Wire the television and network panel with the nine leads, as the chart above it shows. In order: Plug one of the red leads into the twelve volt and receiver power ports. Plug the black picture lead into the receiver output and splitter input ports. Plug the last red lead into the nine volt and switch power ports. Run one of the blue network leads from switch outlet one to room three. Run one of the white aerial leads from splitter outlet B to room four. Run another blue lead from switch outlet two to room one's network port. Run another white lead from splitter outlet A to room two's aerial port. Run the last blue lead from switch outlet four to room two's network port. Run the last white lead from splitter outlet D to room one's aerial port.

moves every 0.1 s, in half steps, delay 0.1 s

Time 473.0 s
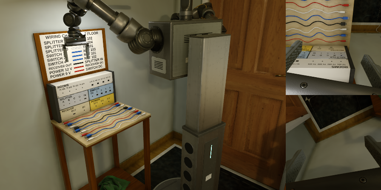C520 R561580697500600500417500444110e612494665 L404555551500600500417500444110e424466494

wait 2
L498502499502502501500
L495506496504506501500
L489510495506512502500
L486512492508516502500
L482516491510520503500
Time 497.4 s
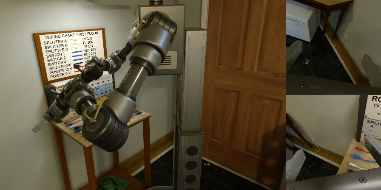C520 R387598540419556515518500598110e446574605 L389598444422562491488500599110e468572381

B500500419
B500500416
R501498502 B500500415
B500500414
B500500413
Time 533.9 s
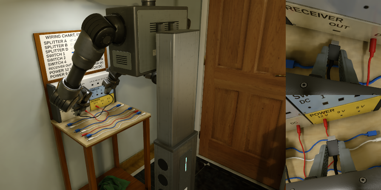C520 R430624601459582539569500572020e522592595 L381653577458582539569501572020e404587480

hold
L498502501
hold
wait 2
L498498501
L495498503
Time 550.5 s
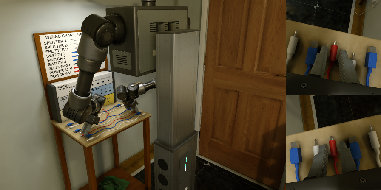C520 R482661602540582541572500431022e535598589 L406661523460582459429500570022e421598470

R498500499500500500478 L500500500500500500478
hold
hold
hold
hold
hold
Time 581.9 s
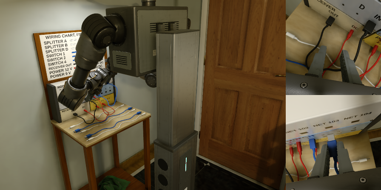C520 R426613627464587534569500573015e514594585 L404626574448582524540499592027e410588487

R491500508
R491500508
R492498506
R492498506
R491500508
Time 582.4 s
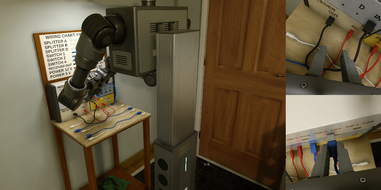C520 R424613629464587534569500573015e512593586 L404626574448582524540499592027e410588487

R491500508
R491500510
R490500512502500501500
R490500512
R488500513
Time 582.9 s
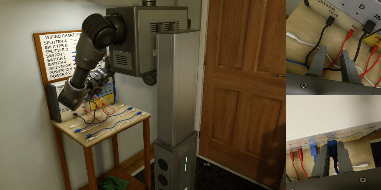C520 R423613630465587534568499573015e510592587 L404626574448582524540499592027e410588487

R485500515
R483500516 L497502503
R485500517
R482500518
R479500521
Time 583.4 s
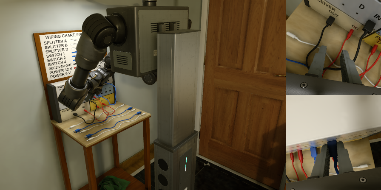C520 R422613631465588533569499573015e509591588 L405626574447582524540499592027e410588487

R494506507500500500500
R494502507501500502500
hold
hold
hold
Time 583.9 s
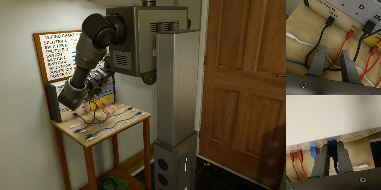C520 R422613631466588533569499573015e509591588 L404626574448582524540499592027e410588487

hold
R492500506501500502500
R495500505
R498500501
hold
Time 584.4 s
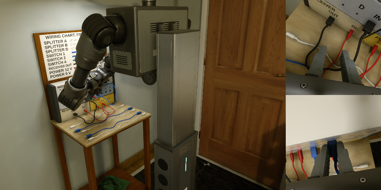C520 R422613631465588534569499573015e509591588 L404626574448582524540499592027e410588487

R498500501501500502500
hold
hold
R498498501500500500514 L495496496
L488492490500498500500
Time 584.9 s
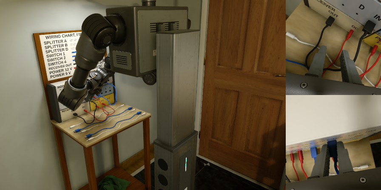C520 R422613631465587534569499573015e510591588 L404626574448582524540499592027e410588487

L483490485500496500500
L480488482500496500500
L477482477500494500500
R502500501 L473478471500492500500
L468476466500492500500
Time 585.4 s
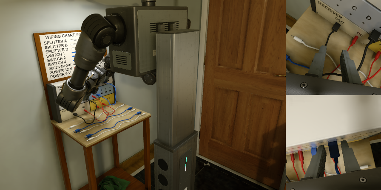C520 R421613631465587534569499573029e509591588 L399622570447582522536499593027e409589484

L463474462498492501500
R501494498 L457470461498490501500
R504484495 L457470461500490500500
R512470489 L463478462500488500500
R522458481500502500500 L468486466499486502500
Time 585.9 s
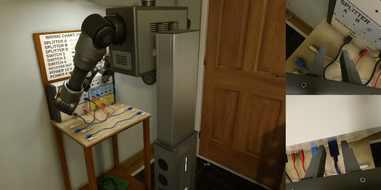C520 R422611630465587534569500572029e509591588 L388615560445582517529500596027e408590477

R534454468500506500500 L473492471499486502500
R547458457500510500500 L476498476500484500500
R563472447500516500500 L481506480500482500500
R575492447502520501500 L486514484500480500500
R584516453502526501500 L491522489500480500500
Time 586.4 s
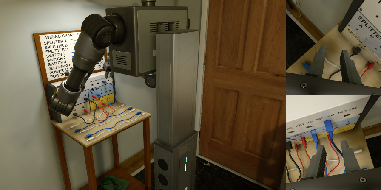C520 R434601620467587538575500566029e513595583 L382615553443582508514500599027e406589474

R586534460504528501500 L495528495500478500500
R587550471504530501500 L497532495500478500500
R588560477505532504500e598496549 L497532495500478500500
R586566481505534504500e593488553 L499536496498478499500
R582566484503534503500 L499534498500478500500
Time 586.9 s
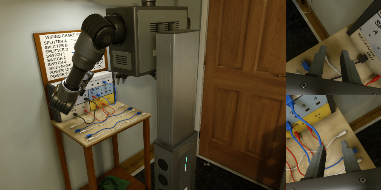C520 R456612611476584550590500544029e537598591 L381623551443582497494500600027e405588476

R568566486501534502500 L499534498500476500500
R555564489500534500500 L497534495500476500500
R537562494498534499500 L499536496500478500500
R524562496496536499500 L499536496500478500500
R515558498494538500500 L499536496500478500500
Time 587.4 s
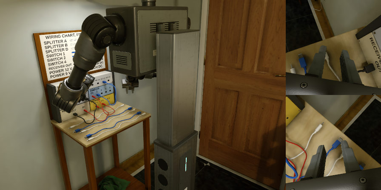C520 R471628609491583555599501514029e549594599 L380632550445582485473500596027e406588481

R513558499494538500500 L501534496500478500500
R515558500494538500500 L501534496500476500500
R511556499494536500500 L499534496500478500500
R503554505494536500500 L501536498500478500500
R491548516496534499500 L501534496500478500500
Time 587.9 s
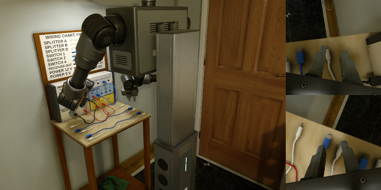C520 R474644609510586551598501480029e545596595 L380642549449582473454500589027e410589486

R472538532498532499500 L501534496500478500500
R454528545498528501500 L499532498502478501500
R437520559499526502500 L498528499502482501500
R429516567500526500500 L499524498500484500500
R432510564500522500500 L501522498500486500500
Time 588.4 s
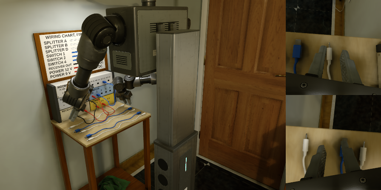C520 R463652620523587544589500453029e530596593 L380650548455582464438500579027e414589492

R441508554499518502500 L502518499500488500500
R457504540499514502500 L502512499500492500500
R472502525499510502500 L502508499500494500500
R487500511
R495498503502500501500
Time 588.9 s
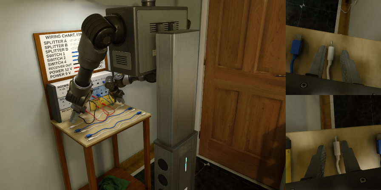C520 R452655631529587540581500441029e510588595 L380654548458582460431500573027e416588496

L500500500
hold
hold
R502502499500502500493 L500502500500498500495
R503506497500506500500 L501506498501494498500
R504508495500510500500 L501510498501490498500
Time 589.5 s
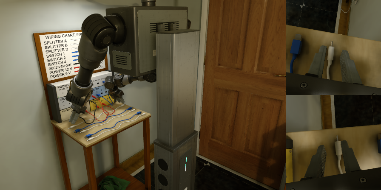C520 R452654631529587541581500441029e510588595 L380654548458582460431500572026e416588497

R504508495500512500500 L501510498500490500500
R504510495498510499500 L501510498500492500500
R503510497498508499500 L501510498500494500500
R502510499 L500510500502496501500
R502510499 L500512500
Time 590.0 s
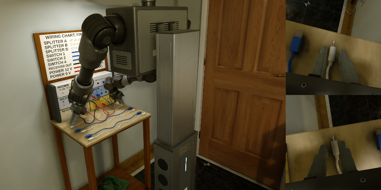C520 R453657630533587537575500434022e507588593 L380657548462582457426501567022e418587499

R501512498 L500512500
R500512500 L502510501
R500510500 L500510500
R500510500 L500510500
R500508500 L500508500
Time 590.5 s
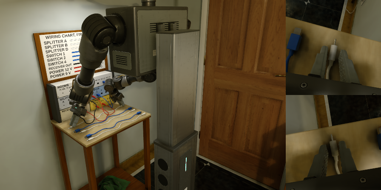C520 R453660630533587537575500434022e506587593 L380660548462582458425500566022e419587501

hold
hold
hold
R501500498500500500478 L501500498500500500478
hold
R500500500 L500500500
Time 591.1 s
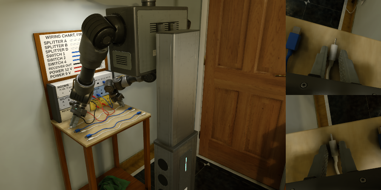C520 R453661630533587537575500434022e506587593 L380661548462582458425500566017e419587501

hold
hold
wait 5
R500494500 L500494500
R502486499 L501486498
R508472494500496500500 L502474492500504500500
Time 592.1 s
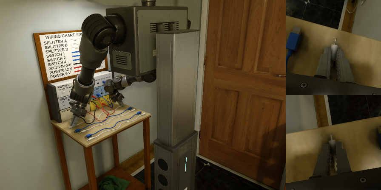C520 R453661630533587537575500434011e506587593 L380661548462582458425500566011e419587501

R518460488500492500500 L506466485500510500500
R531452480500484500500 L515458477500518500500
R542450468500478500500 L521452469498524499500
R553458459500470500500 L530456459498530499500
R557468452501466498500 L538466455500536500500
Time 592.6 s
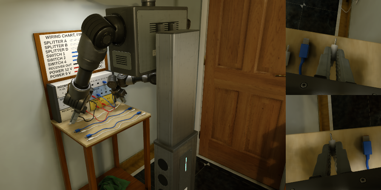C520 R458651626528587541582500443011e519592594 L383651544457582463434500575011e415591488

R559480446501464498500 L544478454500538500500e477506421
R557484445501462498500 L546484457498538499500
R547482453501460498500e577504505 L542486462498536501500
R533474464500460500500 L538482467498536499500
R515464477500462500500 L526474482500538500500
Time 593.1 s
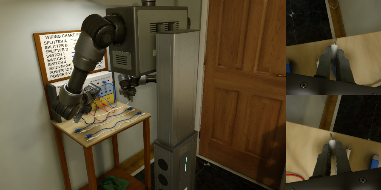C520 R472644613513587548596501473011e542597593 L394645533447582479462499593011e409592469

R498454487501462498500 L513464498500538500500
R485446496501460498500 L500454515500538500500
R477444500500462500500 L490448526498538499500
R472442503500462500500 L486444534500536500500
R467442499500462500500 L486442535500536500500
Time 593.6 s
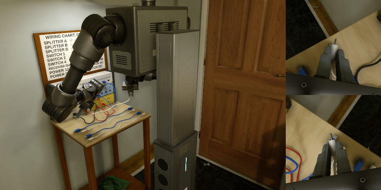C520 R472631609496587550600500508011e549597593 L397634533443582498496500600011e404589461

R454444493502460501500 L486442535499538502500
R441448487504462501500 L485446537501538502500
R420450481505462504500 L484450543502538501500
R405454477505462504500 L484452549500538500500
R397458473505462504500 L485456552500536500500
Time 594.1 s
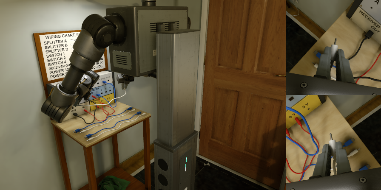C520 R458617607478586547591501542011e541599588 L393620543446582517530500596011e404589460

R398458471505462504500 L486458556500536500500
R408462472505466505500 L487464554500536500500
R420468475505470505500 L487468554502536501500
R442476484503480503500 L484490548502530501500
R463484490501486502500 L484514543501524502500
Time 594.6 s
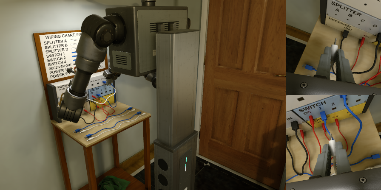C520 R433607600461583541573500568011e522597585 L389610557455583534559499581011e417596468

R483492493 L479546536499516502500
R495498496 L477570531499508502500
L473580528
L469578529e497498510
L471566529e505500520
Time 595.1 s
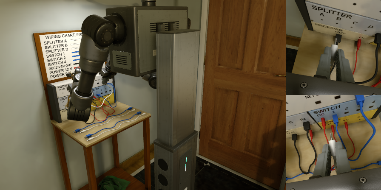C520 R428605598458582539569501573011e518596584 L384622567459582539569500573011e422598472

L475550528e500496521
L478530521e493494517
L486520513e497496512
Le496498505
L498502501
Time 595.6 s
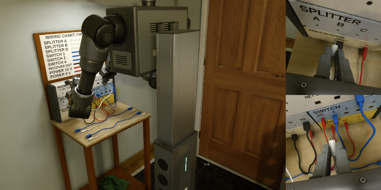C520 R428605599458582539569501572011e518596584 L377634573459582539569500573011e422597477

hold
hold
hold
L499500502
L496500505500502500500
L494498507
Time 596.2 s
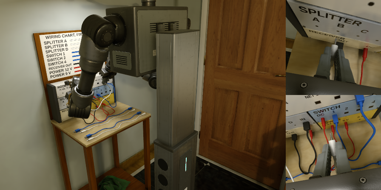C520 R428605599458582539569501572011e518596584 L377634573459582539569500573011e422597478

L493498509
L493500509
L491500508
L491500508
L491498508
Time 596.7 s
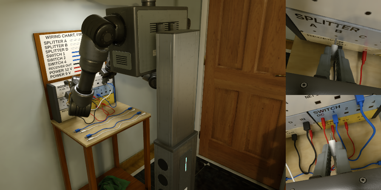C520 R428605599458582539569501572011e518596584 L375634575459582539569500572011e421596480

L492500506
L491500508
L491500510
L488500511
L488500511
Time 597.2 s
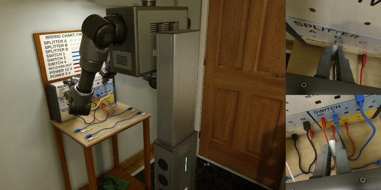C520 R428605598458582539569501572011e518596584 L373634577459582539569500572011e420595482

L488498513
L485498515
L482500518
L482500518
L497502503500500500500
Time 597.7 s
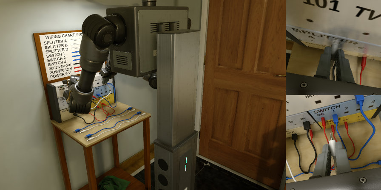C520 R428605598458582539569501572011e518596584 L372634578460583538569500572011e420594485

L497500503502500501500
hold
hold
hold
hold
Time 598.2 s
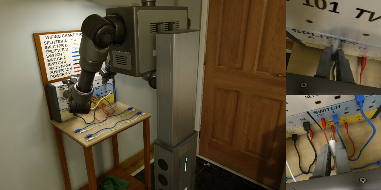C520 R428605598458582539569501572011e518596584 L372634578460583538569500572011e420595484

L501500502503500503500
L504500501
L504500499
hold
hold
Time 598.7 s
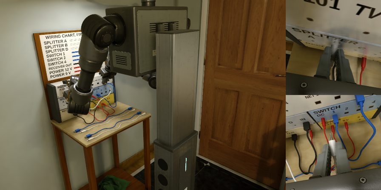C520 R428605599458582539569501572011e518596584 L372634578459582539569500572011e419595483

L504498499501502498513
hold
L504498499500500500500
hold
L500500500
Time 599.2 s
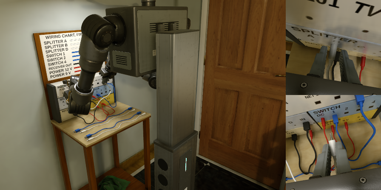C520 R428605599458582539569501572011e518596584 L373634578459582540569500572024e420595483

hold
L500496500
L503490497
R497498497 L509478492
R489498488 L517462484
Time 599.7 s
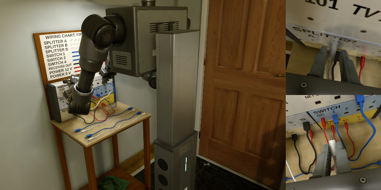C520 R428605599458582539569501572011e518596584 L373633578459582540569500572024e420595483

R473498478499500498500 L526444474
R457498467495500495500 L535432464
R444498457493500494500 L542428456
R433498450495500495500 L543428450498498499500
R431500458495500495500 L535438443498494499500
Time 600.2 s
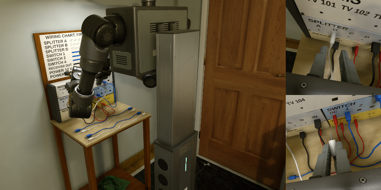C520 R418605591461585537569500572011e508593581 L381616569459582540569499572024e422597477

R435506473495500495500 L517452438500486500500
R441516494 L494472434500478500500e471496454
R448524514 L470490429498472499500e460488451
R456526529 L456502429498468499500
R464526533 L455506437500468500500
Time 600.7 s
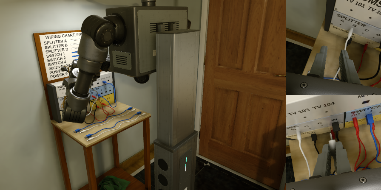C520 R402608588464587535569499572011e494585581 L381607552453582532556500583024e419597467

R473522528 L464506450500474500500
R482514520 L476504466500484500500
R490506512 L487502482500490500500
L494500492
hold
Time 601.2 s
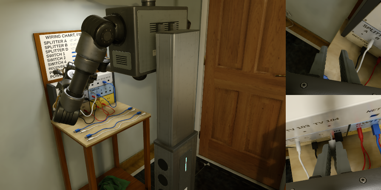C520 R396613593464586535569500572011e490581584 L374609543448582524541499591024e413595459

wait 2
R499500502
R496502505499498498500
R493502509
R491500508
R492498506
